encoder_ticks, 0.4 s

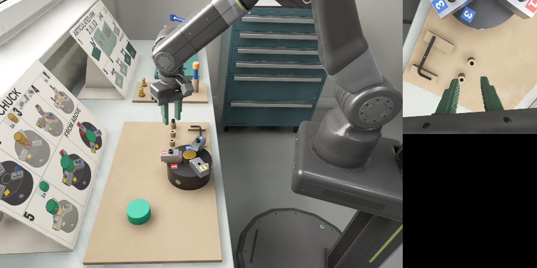R joints -15 42 90 0 47 49, 551 66 112, 2 1 -100, 56 83 2, 32. Torso joints 471. Base. Camera 275 678 602, 22 -74 -64, -95 -31 4
1876,2526,3071,2053,2578,2603,32,471,0,0,2048

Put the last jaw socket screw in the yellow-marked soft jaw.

1949,2557,3037,2050,2586,2089,36,471,0,0,2048
